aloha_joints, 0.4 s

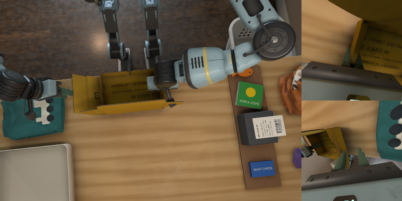R joints 100 70 -89 121 100 -60 43, 406 -234 112, 0 49 -87, 3 -87 -49, 34. L joints 116 30 -118 117 -104 63 -88, 395 110 24, 2 -3 -100, 3 -100 3, 9. Torso joints 423. Base. Camera 578 54 942, -15 1 -99, 8 100 0
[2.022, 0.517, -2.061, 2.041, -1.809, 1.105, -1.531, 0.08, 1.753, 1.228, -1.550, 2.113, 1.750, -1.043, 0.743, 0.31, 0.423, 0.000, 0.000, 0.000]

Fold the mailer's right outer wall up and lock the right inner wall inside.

[2.019, 0.486, -2.067, 2.024, -1.812, 1.130, -1.514, 0.00, 1.748, 1.171, -1.549, 2.128, 1.706, -1.033, 0.818, 0.56, 0.423, 0.000, 0.000, 0.000]
